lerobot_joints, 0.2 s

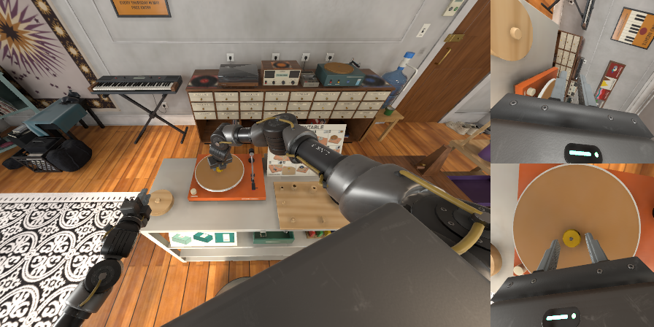R joints 75 9 -104 54 -52 -18 -48, 691 -135 119, 36 1 -93, 1 -100 0, 49. L joints 12 32 -42 106 15 -29 -59, 600 200 205, 93 -27 -25, 25 -7 97, 22. Torso joints 897. Base. Head -24 49. Camera 122 -30 790, 60 -27 -75, -41 -91 0
{"right_j1.pos": 74.8, "right_j2.pos": 9.3, "right_j3.pos": -103.9, "right_j4.pos": 54.0, "right_j5.pos": -52.3, "right_j6.pos": -17.5, "right_j7.pos": -47.6, "right_grip.pos": 45, "left_j1.pos": 12.0, "left_j2.pos": 32.2, "left_j3.pos": -42.2, "left_j4.pos": 105.9, "left_j5.pos": 15.2, "left_j6.pos": -28.7, "left_j7.pos": -58.9, "left_grip.pos": 20, "t1.pos": 897.3, "forward.pos": 0.0, "left.pos": 0.0, "turn_left.pos": 0.0, "pan.pos": -24.0, "tilt.pos": 48.9}

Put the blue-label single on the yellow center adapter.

{"right_j1.pos": 75.5, "right_j2.pos": 19.2, "right_j3.pos": -102.1, "right_j4.pos": 73.6, "right_j5.pos": -53.9, "right_j6.pos": -28.2, "right_j7.pos": -35.6, "right_grip.pos": 45, "left_j1.pos": 12.0, "left_j2.pos": 32.0, "left_j3.pos": -42.3, "left_j4.pos": 105.9, "left_j5.pos": 15.3, "left_j6.pos": -28.7, "left_j7.pos": -59.1, "left_grip.pos": 20, "t1.pos": 897.8, "forward.pos": 0.0, "left.pos": 0.0, "turn_left.pos": 0.0, "pan.pos": -24.0, "tilt.pos": 48.9}
